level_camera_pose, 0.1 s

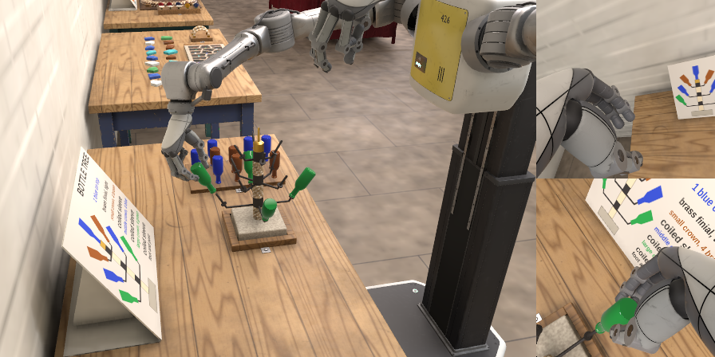R -167 616 1160, 48 87 9, -64 42 -65, 25, tips 15 29 134, 25 71 135, 7 71 135, -12 47 60. L 113 232 830, -11 98 14, 79 0 62, 39, tips 14 -23 134, 26 -78 136, 7 -78 136, -11 -43 71. Base. Camera 1577, 1 48 88, 100 -1 0
R458654540548587509436542435025t500500500i500500500m500500500r500500500 L528558457489598514579500562039t500500500i500500500m500500500r500500500 B500500500

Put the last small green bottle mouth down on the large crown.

R460657541548588508436541435010t499512498i499494499m500495498r500499500 L528558458489599514579500562039r500499500
